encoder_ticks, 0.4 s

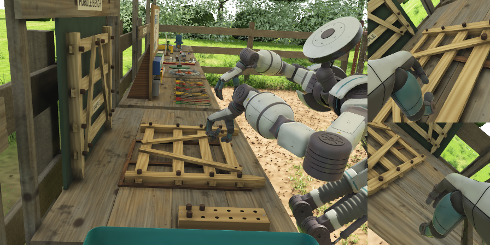R joints 144 100 -90 135 84 -72 27, 528 -424 159, -1 0 -100, 98 17 -1, 52, tips 21 22 153, 30 94 155, 5 94 155. L joints 113 57 -72 132 63 -70 42, 635 101 77, 3 -1 -100, -83 55 -3, 12, tips 24 -35 133, 26 -81 135, 9 -54 92. Torso joints 271. Base. Camera 834 1540 588, -3 -96 -29, -100 2 5
3686,3185,1030,3584,3007,1232,2355,52,21,22,153,30,94,155,5,94,155,3333,2692,1230,3545,2768,1246,2530,12,24,-35,133,26,-81,135,9,-54,92,271,0,0,2048

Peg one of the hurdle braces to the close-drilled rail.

3685,3184,1028,3584,3006,1232,2355,52,21,22,153,30,94,155,5,94,154,3311,2820,1253,3502,2858,1326,2371,12,24,-35,133,26,-81,136,9,-54,92,272,0,0,2048
